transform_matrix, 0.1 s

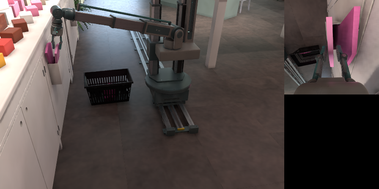R 346 -890 755, 0 -17 -99, -1 -99 17, 28. Base. Camera 1979 -591 1383, -83 14 -54, 17 99 0
matrix: 1.000 -0.008 0.002 0.346 -0.008 -0.985 -0.172 -0.890 0.004 0.172 -0.985 0.755; gripper: 0.028
base: 0.000 0.000 0.000

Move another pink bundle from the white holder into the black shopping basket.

matrix: 1.000 -0.008 0.002 0.346 -0.008 -0.986 -0.167 -0.890 0.003 0.167 -0.986 0.753
